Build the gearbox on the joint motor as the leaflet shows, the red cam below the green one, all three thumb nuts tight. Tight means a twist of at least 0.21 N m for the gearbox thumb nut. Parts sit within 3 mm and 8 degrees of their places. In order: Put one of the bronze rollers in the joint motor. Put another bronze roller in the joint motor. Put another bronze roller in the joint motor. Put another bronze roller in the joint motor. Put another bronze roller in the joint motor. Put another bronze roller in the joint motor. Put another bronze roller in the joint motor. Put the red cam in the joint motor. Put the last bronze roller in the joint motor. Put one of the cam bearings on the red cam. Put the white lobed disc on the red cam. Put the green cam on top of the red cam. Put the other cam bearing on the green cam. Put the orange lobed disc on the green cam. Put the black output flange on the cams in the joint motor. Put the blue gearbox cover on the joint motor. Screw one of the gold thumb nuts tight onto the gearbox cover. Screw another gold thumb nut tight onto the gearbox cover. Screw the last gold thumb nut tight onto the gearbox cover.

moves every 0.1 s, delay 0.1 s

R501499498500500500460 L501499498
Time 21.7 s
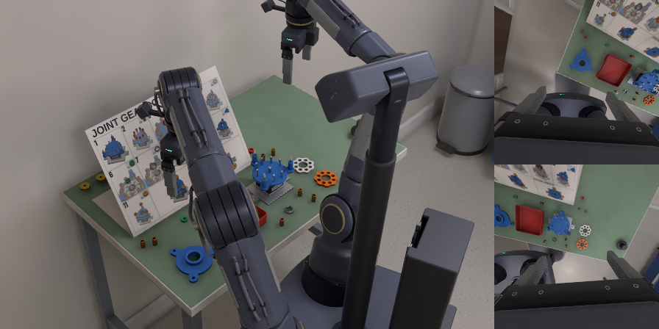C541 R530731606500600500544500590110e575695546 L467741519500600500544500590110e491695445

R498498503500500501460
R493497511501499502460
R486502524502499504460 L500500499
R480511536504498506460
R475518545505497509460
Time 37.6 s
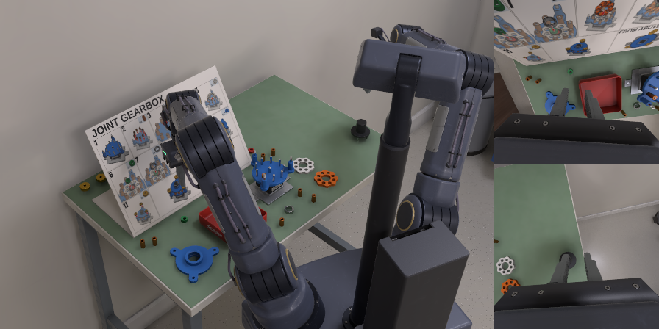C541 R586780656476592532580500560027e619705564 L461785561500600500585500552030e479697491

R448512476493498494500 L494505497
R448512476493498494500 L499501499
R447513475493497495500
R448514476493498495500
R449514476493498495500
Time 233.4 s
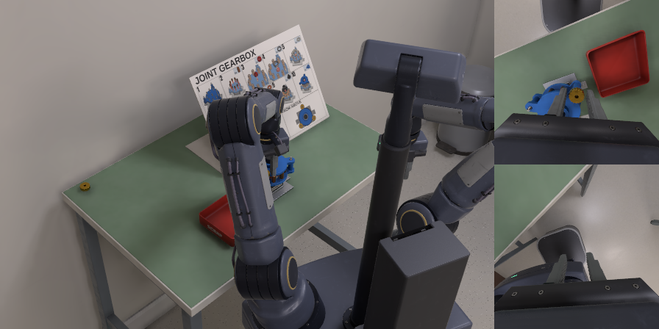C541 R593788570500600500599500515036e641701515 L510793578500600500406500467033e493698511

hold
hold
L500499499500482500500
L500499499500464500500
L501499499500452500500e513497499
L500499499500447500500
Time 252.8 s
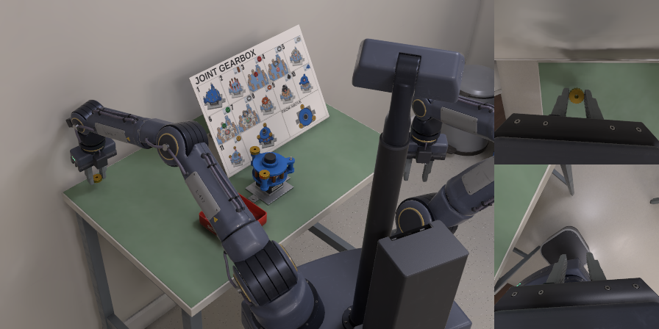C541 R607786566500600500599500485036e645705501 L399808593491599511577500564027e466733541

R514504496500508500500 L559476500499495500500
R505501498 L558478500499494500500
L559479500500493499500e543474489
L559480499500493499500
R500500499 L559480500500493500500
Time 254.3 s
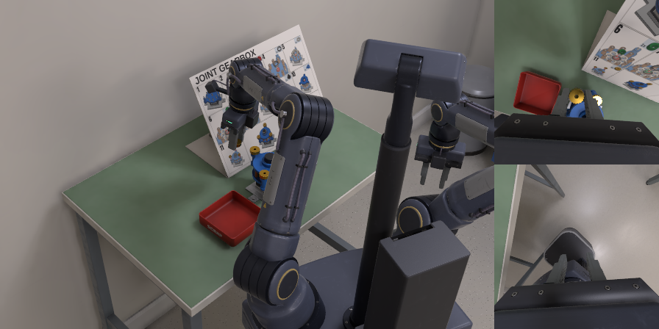C541 R615788564500600500595500470036e644707495 L494780595487599506547501588027e530703521

L559501500500495499500
L554511500500496500500
L546519499500496500500
L528522499
L512521499501499499500
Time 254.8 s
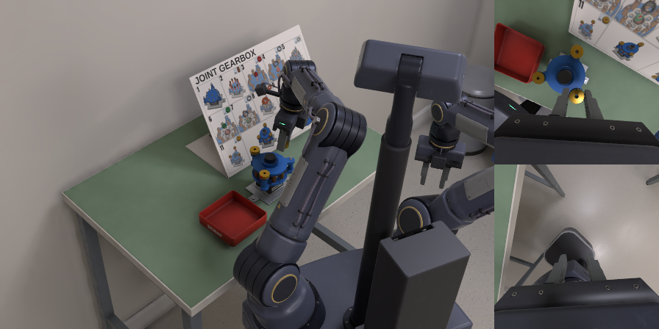C541 R615788564499600500595500470036e644707495 L524784596486599505540501592027e545708518

L503514499
hold
L500499499500500500500
hold
L499499499
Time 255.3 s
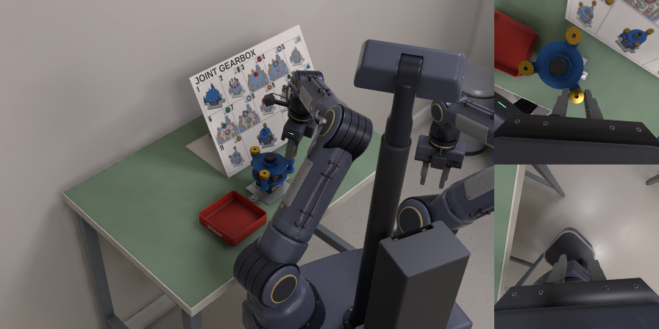C541 R615788564499600500595500470036e644707495 L528790596487599505539500592027e548710518

L498501499
L498502498
L499503498
L500503499
L499504499
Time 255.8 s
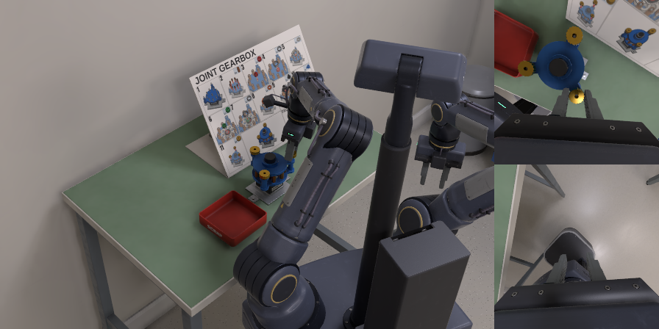C541 R615788564499600500595500470036e644707495 L528791596487599505539500592027e548710518

L499503499
L499502499
L500502499
hold
hold
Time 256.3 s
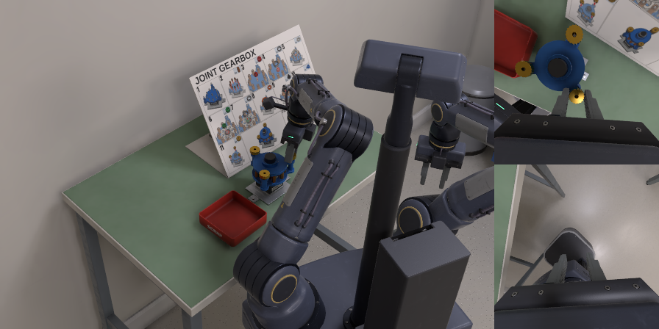C541 R615788564499600500595500470036e644707495 L527792596487599505538500592027e548710519

L500501499500500500510
L500501499500500500506
hold
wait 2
L499499499
L499498499500491498500
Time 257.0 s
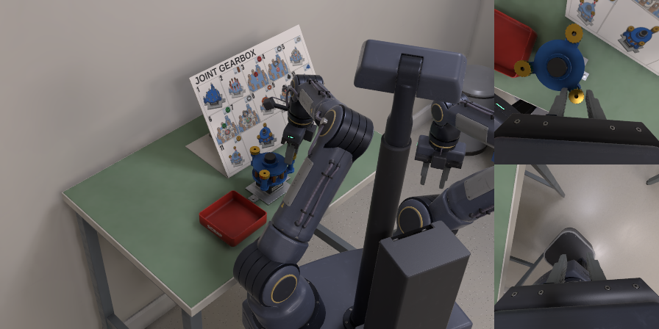C541 R615788564499600500595500470036e644707495 L528793596487599505538500592033e548711519

L500498499499476496500e505507508
L500499499499463494500
L500500499500456493500
L500499499501452493500
L500499499501451494500e509510504
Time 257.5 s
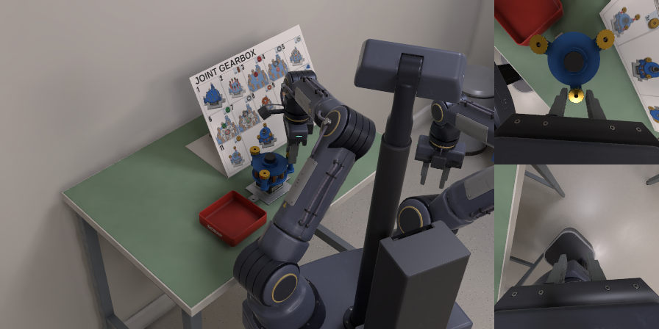C541 R615788564499600500595500470036e644707495 L528792596495600500483500598033e550714522

L500500499501452496500
L500500499501456498500
L500499499501469500467
L499499499500485500500
L499500499500496500500
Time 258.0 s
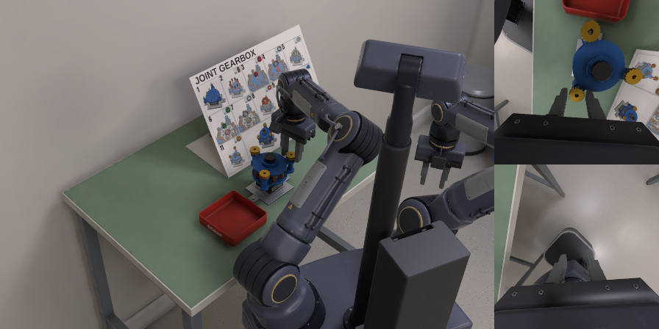C541 R615788564499600500595500470036e644707495 L528792596500600500422500562033e554718524

hold
hold
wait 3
L499500499500518500500
L499500499500537500500e491492499
L499500499500550500500
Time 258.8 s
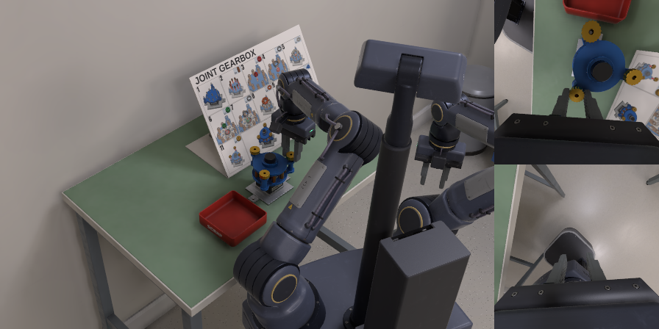C541 R615788564499600500595500470036e644707495 L528792596500600500427500568026e554718524

L499500499500557500500
L499500499500560499500e480486498
L499500499500560499500
L499500500500560500500
L499500500500560500500
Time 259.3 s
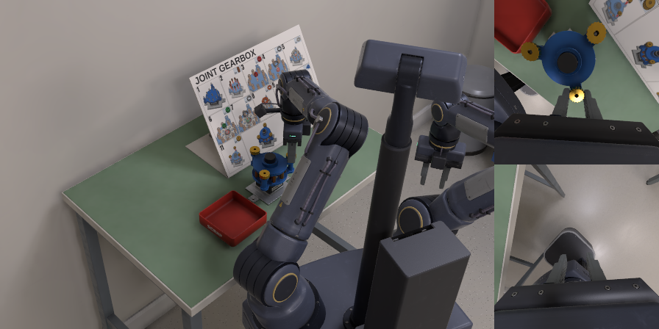C541 R615788564499600500595501470036e644707495 L528792595500600500519500598025e545711522

L499500500500560499500e479491501
L499500500500560499500
L500500500500561500500
L500500500500561500500
L500500501500561499500e478495504
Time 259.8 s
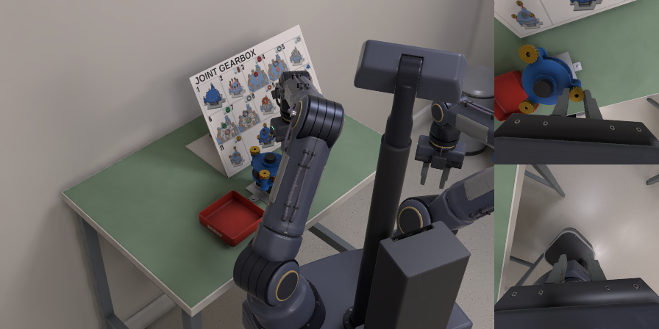C541 R615788564499600500595501470036e644707495 L528792595500600500596500528025e533706522

L500500501500561499500
L500500501500560500500
L501500501500559499500
L501500500500561499500e481499504
L501500500500561499500
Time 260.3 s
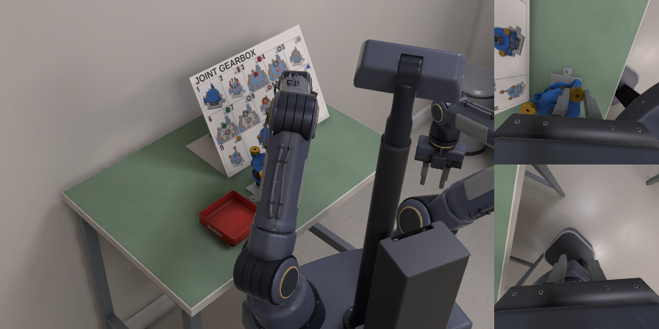C541 R615788564499600500595500470036e644707495 L528792595500600500568500427025e521703524

L501500500500561499500
L501500500500559499500
L501500500500561499500e482501505
L502500499500560499500
L501500499500559499500
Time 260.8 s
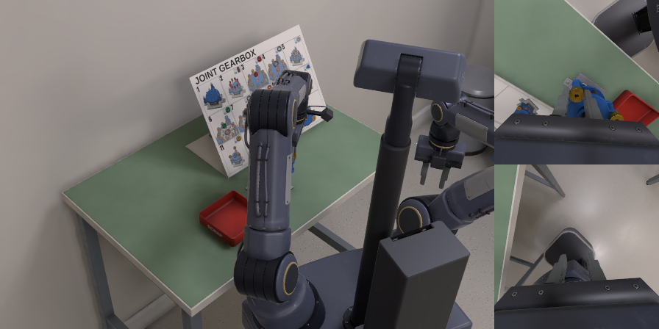C541 R615788564499600500595501470036e644707495 L528793596499600500464500407025e511703526

L501500499499559499500
L501500499499551499500e488504504
L501500499500538499510
L501500499500521500508
hold
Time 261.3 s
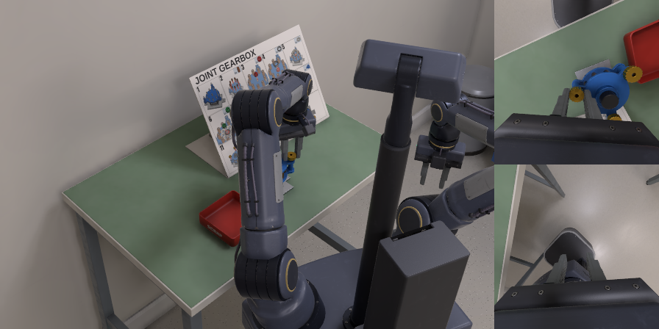C541 R615788564499600500595500470036e644707495 L528793596500600500403500475025e503705527

L501500498500501499500
hold
L499499499500500500500
hold
hold
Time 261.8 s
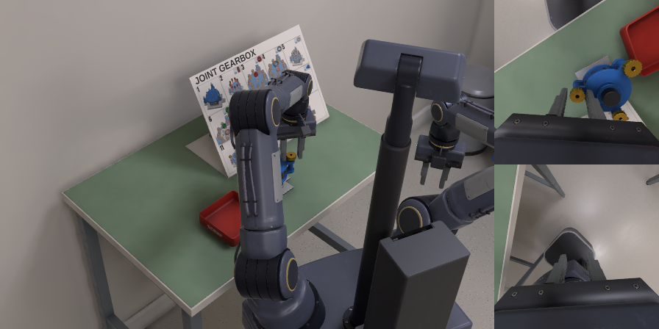C541 R615788564499600500595500470036e644707495 L528793596500600500402500482033e503705527

hold
hold
hold
L499500498
L498500498
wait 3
L500499498500482500500
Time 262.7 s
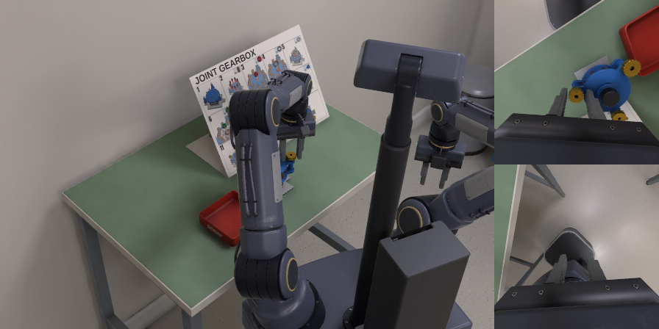C541 R615788564499600500595500470036e644707495 L528793595500600500402500482033e502705527

L500499498500463500500
L500499499500449500500
L500500499500444500500
L500499499500440500500e519497496
L500499499500439500500
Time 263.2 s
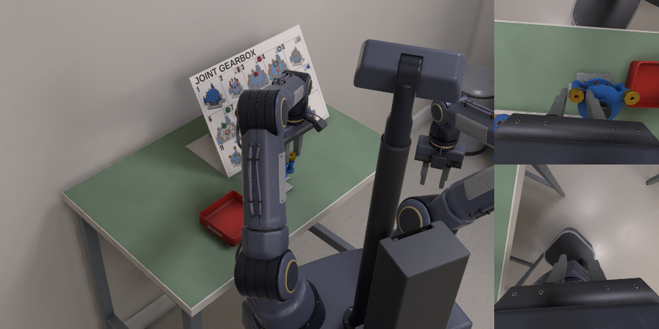C541 R615788564499600500595500470036e644707495 L528793595500600500435500424033e507704526

L500499499500439500500
L499500499500440500500e520500496
L499499499500439500500
L500499499500439501500
L499499499500439500500
